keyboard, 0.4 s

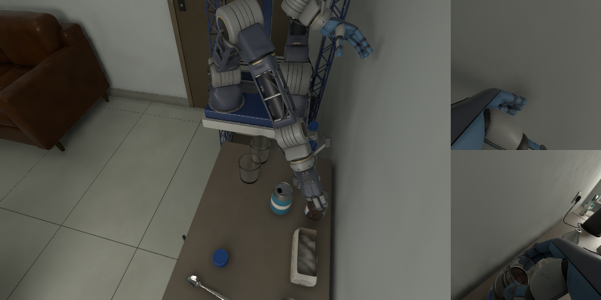R 243 669 379, 42 91 -1, -2 0 -100, 36, tips 12 14 104, 20 62 105, 5 63 105, -8 36 47. L 333 367 656, 20 46 -86, -95 -14 -29, 81, tips 13 8 104, 18 -87 105, 3 -87 105, -11 -87 102. Camera 804, -4 76 65, 100 6 0

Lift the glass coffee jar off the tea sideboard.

R> a22 r78 s11 q3 x15 thumb 2 7 -5 index 0 -3 -2 middle 0 -3 -3 ring 0 1 0
